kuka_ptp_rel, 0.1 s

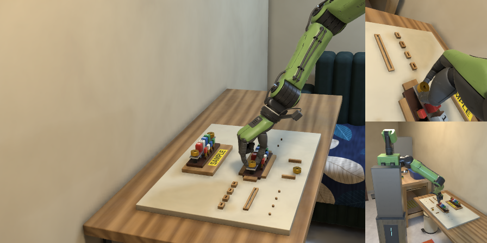R joints -43 56 95 -26 75, 275 -495 888, 2 -4 -100, 90 -44 3, 9, tips 14 29 124, 15 62 125, 7 44 67, -10 40 59. Torso joints 885. Base. Camera 1256 348 1491, -61 -71 -34, -75 66 -5

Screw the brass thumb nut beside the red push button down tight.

PTP_REL {A1 2.92, A2 -2.63, A3 1.15, A4 -8.96, A5 4.55}
GRIP(0.0)
SET_ring({ring_x 0.0, ring_y 0.6, ring_z -1.1})
